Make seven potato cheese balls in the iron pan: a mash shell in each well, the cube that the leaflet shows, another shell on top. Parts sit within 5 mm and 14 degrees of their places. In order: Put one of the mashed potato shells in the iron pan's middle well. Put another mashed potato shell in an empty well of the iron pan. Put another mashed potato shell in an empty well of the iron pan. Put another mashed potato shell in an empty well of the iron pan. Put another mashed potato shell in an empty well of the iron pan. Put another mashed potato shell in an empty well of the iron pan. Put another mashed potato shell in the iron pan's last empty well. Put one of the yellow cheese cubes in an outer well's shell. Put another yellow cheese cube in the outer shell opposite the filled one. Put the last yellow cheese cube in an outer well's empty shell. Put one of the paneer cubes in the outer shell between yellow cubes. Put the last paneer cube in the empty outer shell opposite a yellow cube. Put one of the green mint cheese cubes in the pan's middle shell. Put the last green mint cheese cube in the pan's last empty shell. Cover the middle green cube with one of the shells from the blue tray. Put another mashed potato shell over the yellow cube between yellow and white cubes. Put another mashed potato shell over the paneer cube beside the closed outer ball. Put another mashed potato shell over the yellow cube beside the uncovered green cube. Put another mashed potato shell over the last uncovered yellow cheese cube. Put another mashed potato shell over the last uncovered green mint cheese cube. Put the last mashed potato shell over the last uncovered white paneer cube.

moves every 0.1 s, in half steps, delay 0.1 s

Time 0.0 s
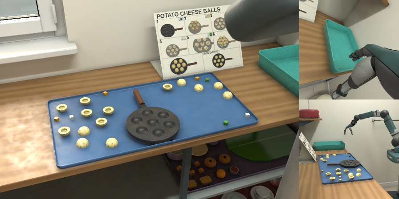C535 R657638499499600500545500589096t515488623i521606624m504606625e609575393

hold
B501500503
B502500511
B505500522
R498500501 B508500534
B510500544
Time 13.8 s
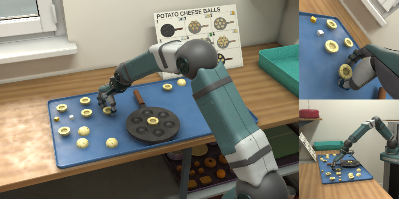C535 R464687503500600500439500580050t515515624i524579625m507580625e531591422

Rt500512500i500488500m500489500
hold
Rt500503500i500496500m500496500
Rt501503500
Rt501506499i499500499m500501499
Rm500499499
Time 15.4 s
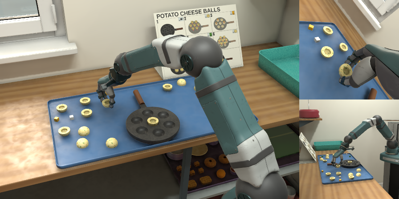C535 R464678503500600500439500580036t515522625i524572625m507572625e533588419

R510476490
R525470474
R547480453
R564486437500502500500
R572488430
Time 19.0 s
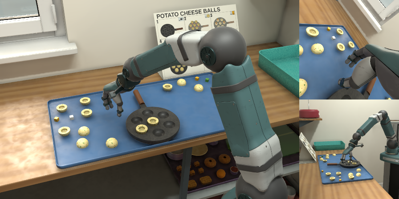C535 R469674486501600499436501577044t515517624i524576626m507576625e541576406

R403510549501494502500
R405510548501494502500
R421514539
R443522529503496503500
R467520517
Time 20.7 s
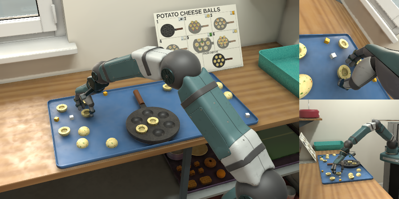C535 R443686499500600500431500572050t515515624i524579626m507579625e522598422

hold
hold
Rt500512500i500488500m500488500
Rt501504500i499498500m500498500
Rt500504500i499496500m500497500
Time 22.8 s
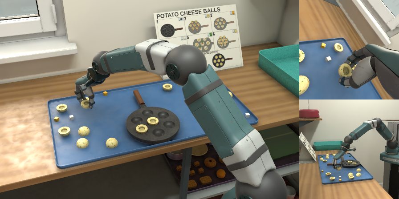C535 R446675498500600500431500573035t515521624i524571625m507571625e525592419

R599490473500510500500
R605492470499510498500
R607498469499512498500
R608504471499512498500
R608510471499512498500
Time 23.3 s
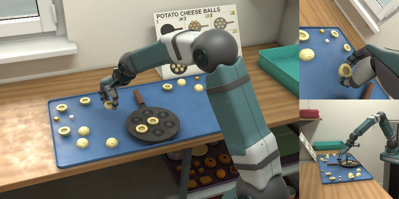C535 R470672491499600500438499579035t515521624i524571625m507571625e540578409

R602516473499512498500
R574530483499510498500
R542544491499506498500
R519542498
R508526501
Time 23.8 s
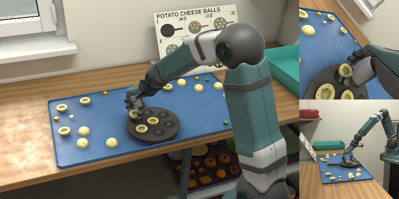C535 R491679485500600500446500584035t515521624i524571625m507571625e549573403

R504514502
R501512502
hold
R500504500
hold
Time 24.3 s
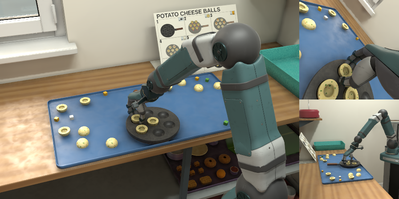C535 R492683485500600500446500584035t515521624i524571625m507571625e548574405

hold
Rt500503500i500498500m500499500
Rt500501500i500500501m500500501
Rt500498500i500502500m500502500
Rt500496500i500504500m500504500
hold
Ri500503500
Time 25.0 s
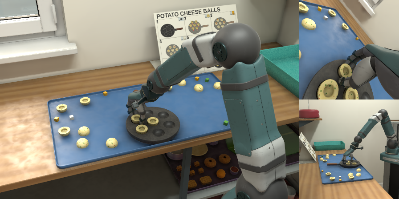C535 R492683485500600500446500584039t515519624i524573625m507573625e548574405

Ri500503500m500502500
Ri500503500
R501492502t500498500
R503472503i500502500
R511460522500504500500t501500500m500501500
R526464551500510500500t500501500
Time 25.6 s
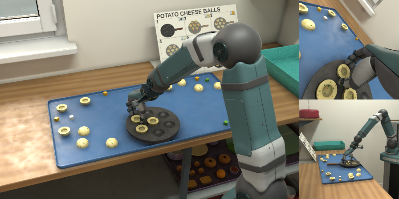C535 R492680485500600500446500584044t515517624i524576625m507575625e549573404

R537476576500516500500
R545486590500518500500
R549490594500518500500
R552490597500516500500
R551494596502514499500
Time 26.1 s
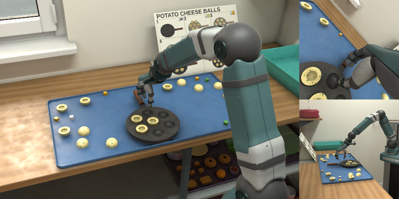C535 R502674504500600499458501591044t515517624i524577625m507576625e550576411

R551500596503514500500
R552506597503514500500
R551510596500514500500
R551510593500512500500
R548510590503512500500
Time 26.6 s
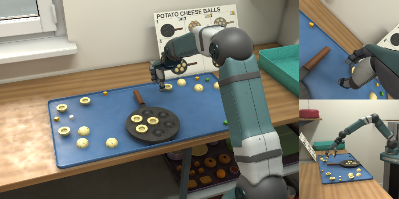C535 R514674529500600499470501595044t515517624i524577625m507576625e551586426

R541512575503510500500
R529520554
R517520530502504499500
R507510512
hold
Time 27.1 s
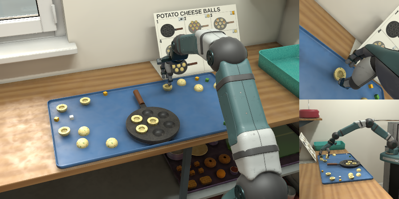C535 R523679546500600499477501597044t515517624i524577625m507576625e553596438

hold
hold
R500520500500500500500t500497500i500503500m500503500
R500538500
R500544500i500502500
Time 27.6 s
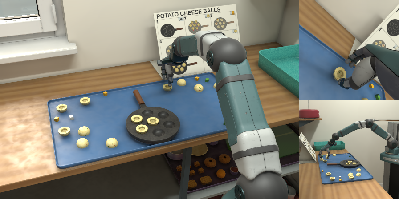C535 R523681546500600500477500597047t515516624i524578625m507578625e553597438

R500532500
R500518497
R500506500
hold
hold
Rt500506500i500494500m500494500
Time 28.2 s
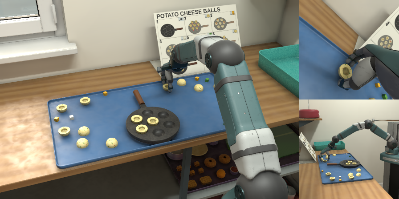C535 R523687546500600500477500597050t515515624i524579625m507579625e552599440

Rt500512500i500488500m500488500
Rt500504500i500495500m500495500
Rt501505500i500499500m499499500
R500496500t501506499i499499500m499500499
R500482500
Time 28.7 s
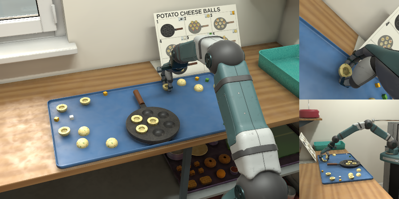C535 R523687546500600500477500597037t515521624i524573625m506573625e552599440

R500468500t500506499i499496499m500496499
R500460500i500495499
R500462500
R500474500
hold
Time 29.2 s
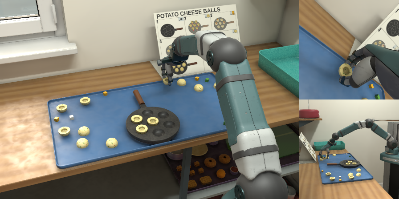C535 R523679546500600500477500597035t515522624i524572625m506572625e553597438

hold
hold
hold
R498484488
R495470475500498500500
R494472448500496500500
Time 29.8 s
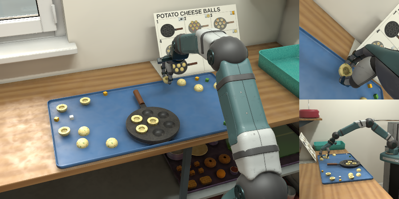C535 R523676545500600500477500597035t515522624i524572625m506572625e553595437

R490484422500496500500
R486488405500494500500
R484488399500492500500
R483490397499492498500
R483490397497492500500
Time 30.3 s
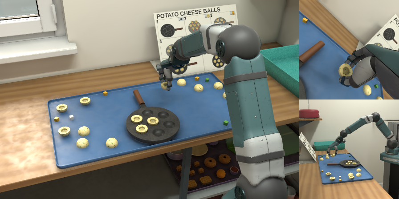C535 R520672523500600501472499596035t515522624i524572625m506572625e554582422

R483494397497492500500
R482498396497490500500
R483504397499490498500
R483508397499488498500
R482510396497488500500
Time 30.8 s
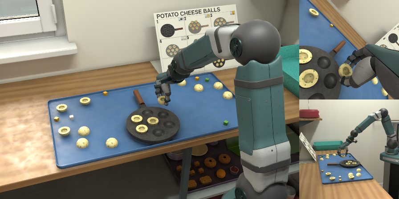C535 R516672496500600501463499593035t515522624i524572625m506572625e557571403

R482510396497488500500
R481510399498486501500
R484516405498486501500
R486530433497490500500
R491542464
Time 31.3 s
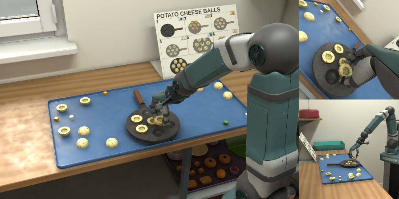C535 R513675470500600501453499588035t515522624i524572625m506572625e561567387

R493540485
R495526494t499506499m501498500
R497516497500498500500
R498510501
hold
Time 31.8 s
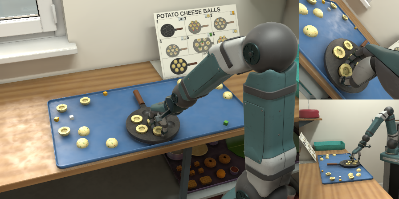C535 R512683467500600500451500587035t514522624i524572625m507572625e559567389

hold
Rt500503500i499498500m500499500
Rt500501500i500501500m500501500
Rt500498500i500502500m500502500
Rt500496500i500504500m500504500
hold
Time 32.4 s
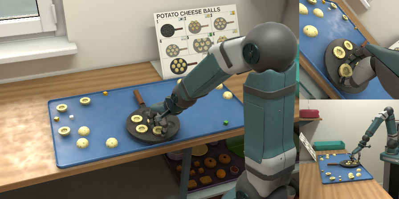C535 R512683467500600500451500587036t514522624i524573625m507573625e559568390

Ri500503500m500503500
Rt500497500
Rt500497500i500502500m500502500
R500494500t500496500i500502500m500502500
R498474501
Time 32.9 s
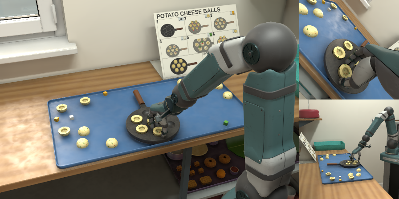C535 R512683467500600500451500587042t514519624i524575625m507576625e559568390

R483460514500498500500t501499500
R454464533500494500500i500499500m500499500
R430476550500492500500t501501500i500499500
R418486558500492500500
R416488559500492500500
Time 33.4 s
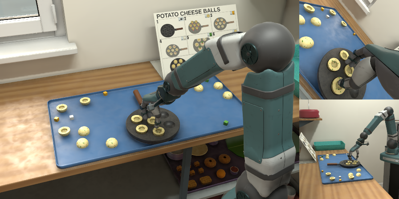C535 R503675473500600500448500586045t514517624i524576625m507576625e557568392

R413488559501492502500
R413490559501492502500
R413492559501492502500
R413496559501492502500
R413500559501494502500
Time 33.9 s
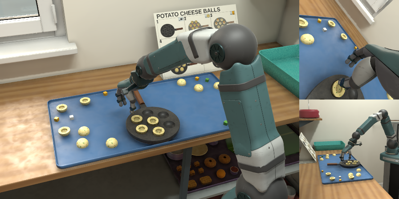C535 R481673489501600499442501581044t514517624i524576625m507576625e545575406

R413504559501494502500
R413508561501494502500
R412510560
R413510559501496502500
R416510559501496502500
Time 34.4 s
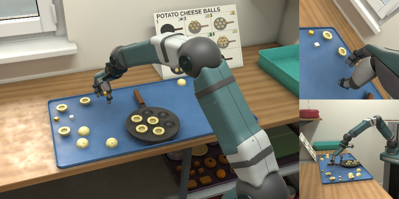C535 R458674505501600499438501578044t514517624i524576625m507576625e531590421

R419510556503496503500
R432514546503496503500
R453520534
R474520519
R489510509
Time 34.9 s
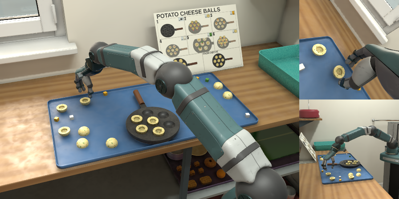C535 R440677518500600499435501576044t514517624i524576625m507576625e518613432

hold
hold
hold
R500520500t501497500i500503500m499503500
R502538499
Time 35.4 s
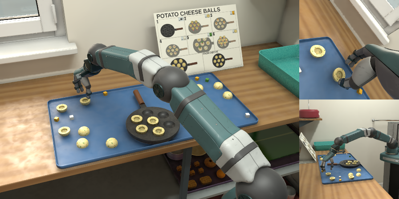C535 R439679519500600500435500576044t515517624i524576625m507576625e517615433

R500542500
R500530500m500501500
R500518500
hold
hold
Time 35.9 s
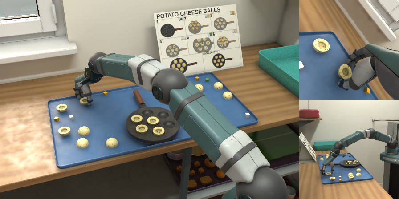C535 R439687519500600500435500576050t515514624i524579625m506579625e517617434

hold
Rt500512500i500488500m500489500
hold
Rt500501500i500499500m500499500
Rt500503499i499501499m500501499
Rt500506499i499500499m500500499
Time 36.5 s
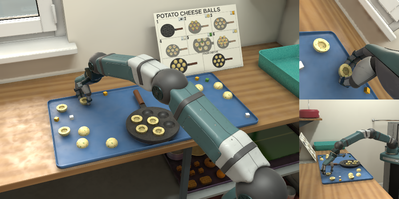C535 R439687519500600500435500576038t515520624i524573625m506573625e517617434

Rt500507499i499497499m500497499
R500490500i500497500
R500474500m500497500
R502462499i500497500
R502458499m500497500
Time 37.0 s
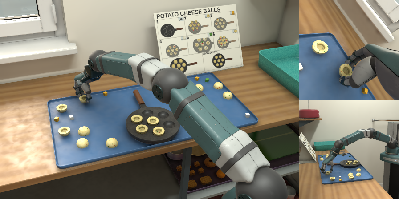C535 R439684519500600500435500576035t515522624i524572625m506573625e517617433

R500466500i500496499m500496499
hold
R500496500
R500500500
hold
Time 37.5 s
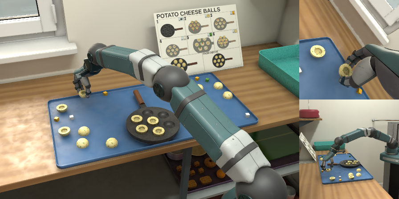C535 R439678519500600500435500576035t515522624i524571625m506572625e518615433

R504492499
R512476495
R534470488500502500500
R562478477500504500500
R582486471500506500500
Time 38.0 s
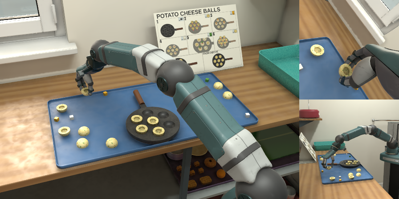C535 R444674517500600500436500577035t515522624i524571625m506572625e520609431

R591488466499508498500
R596488465499510498500t501506499i499498500
R598490465499510498500
R598496465499510498500
R597502467499510498500
